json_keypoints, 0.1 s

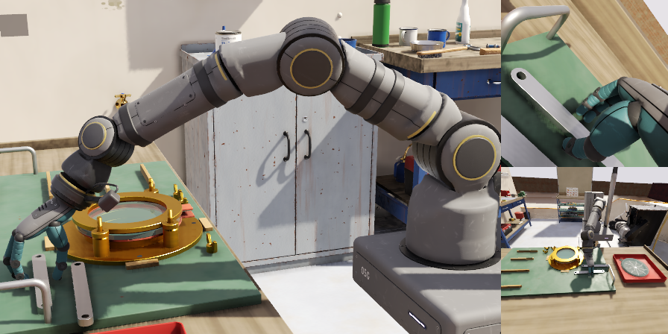R 656 -128 33, 2 0 -100, 100 2 2, 32, tips 12 17 104, 18 61 105, 4 62 105. Base. Camera 645 873 476, -28 -92 -29, -95 30 -1
{"arm": {"points": [654.2, -128.6, 152.7, 630.4, -129.0, 32.3, 682.0, -127.9, 33.2], "thumb": [12.3, 17.5, 104.0], "index": [17.7, 61.5, 105.2], "middle": [3.6, 61.8, 105.0]}, "base": [0.0, 0.0, 0.000]}

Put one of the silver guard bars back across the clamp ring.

{"arm": {"points": [654.7, -129.1, 148.8, 631.0, -129.5, 28.4, 682.6, -128.3, 29.3], "thumb": [12.2, 17.2, 104.1], "index": [17.7, 61.6, 105.2], "middle": [3.6, 62.0, 105.0]}, "base": [0.1, 0.0, 0.000]}
